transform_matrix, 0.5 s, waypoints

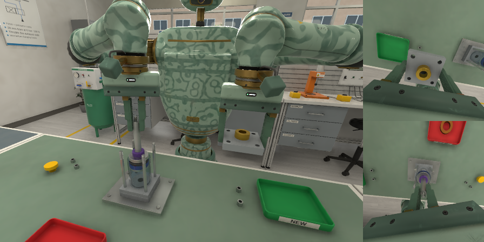R 535 -73 198, 0 -1 -100, 33 -94 1, 15. L 500 168 180, 0 0 -100, -2 -100 0, 80. Base. Camera 858 111 351, -91 -21 -37, -24 97 2
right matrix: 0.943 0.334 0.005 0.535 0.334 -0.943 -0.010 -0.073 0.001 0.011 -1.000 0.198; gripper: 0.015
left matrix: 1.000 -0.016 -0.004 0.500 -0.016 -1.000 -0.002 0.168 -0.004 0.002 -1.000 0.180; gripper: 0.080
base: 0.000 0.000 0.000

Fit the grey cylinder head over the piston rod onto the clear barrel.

right matrix: 0.943 0.334 0.004 0.534 0.334 -0.943 -0.010 -0.073 0.001 0.011 -1.000 0.190; gripper: 0.000
left matrix: 1.000 -0.016 -0.002 0.499 -0.016 -1.000 -0.003 0.168 -0.002 0.003 -1.000 0.181; gripper: 0.069
